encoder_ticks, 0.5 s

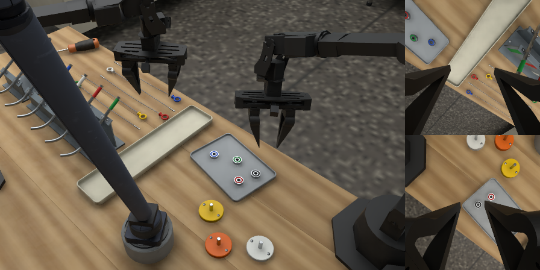R joints 51 -1 114 15 81 40, 199 -220 120, -34 -2 -94, -12 99 2, 36. L joints 62 26 64 3 91 62, 280 41 168, -5 -1 -100, 0 100 -1, 66. Camera -386 -172 694, 71 11 -70, 15 -99 -1
2623,2034,3349,2215,2972,2499,36,2750,2343,2777,2079,3080,2749,66

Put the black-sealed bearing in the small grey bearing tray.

done
